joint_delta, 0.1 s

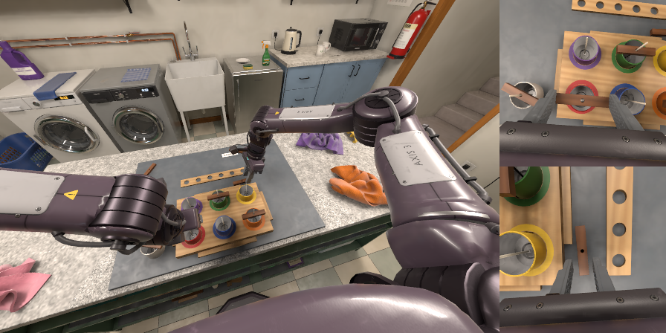R joints 99 27 -121 75 -54 25 -131, 574 -130 41, -2 26 -97, 100 7 0, 29. L joints 118 30 -115 139 -72 -16 16, 383 106 130, 42 0 -91, 0 -100 0, 79. Torso joints 748. Base. Camera 133 -21 599, 65 -18 -73, -26 -96 0

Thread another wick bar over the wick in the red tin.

R486496496489511496494500 L489496491496504483499490 B500500500
